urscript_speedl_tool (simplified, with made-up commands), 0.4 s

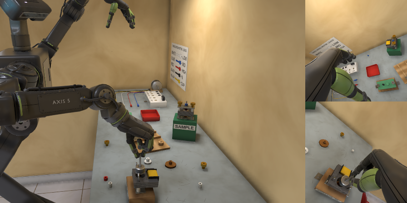R -28 380 633, 4 100 2, 98 -4 20, 0, tips 15 36 125, 16 53 126, 6 44 69, -10 41 61, -21 40 55. L -145 14 1122, 0 100 0, -90 0 -43, 96, tips 15 12 123, 21 -106 124, 4 -106 125, -13 -107 122, -28 -104 102. Base. Camera 530, 1 32 95, 100 -2 0

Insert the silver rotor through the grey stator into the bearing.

right: speedl(in_tool([0.000, 0.001, 0.005, 0.00, 0.00, 0.00]), a=5)
right: rq_move(255)
right: set_thumb([0.000, 0.000, 0.000])
right: set_index([0.000, 0.000, 0.000])
right: set_middle([0.000, 0.000, 0.000])
right: set_ring([0.000, 0.000, 0.000])
right: set_little([0.000, 0.000, 0.000])
left: speedl(in_tool([0.000, -0.002, 0.001, 0.00, 0.00, 0.00]), a=5)
left: rq_move(0)
left: set_thumb([0.000, 0.000, 0.000])
left: set_index([0.000, 0.000, 0.000])
left: set_middle([0.000, 0.000, 0.000])
left: set_ring([0.000, 0.000, 0.000])
left: set_little([0.000, 0.000, 0.000])
set_base([0.000, 0.000, 0.000])
